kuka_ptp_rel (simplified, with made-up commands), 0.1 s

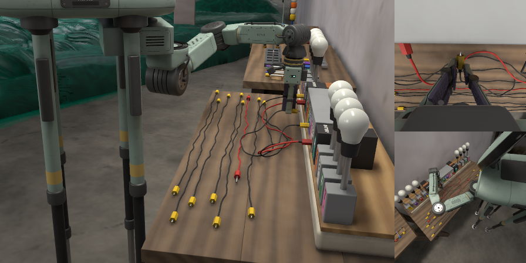R joints -53 101 76 117 -107 -97 -42, 637 -50 97, 0 0 -100, -41 -91 0, 14. Torso joints 592. Base. Camera -55 -1389 588, 25 90 -37, 97 -26 2

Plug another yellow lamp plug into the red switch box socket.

GRIP(0.3)
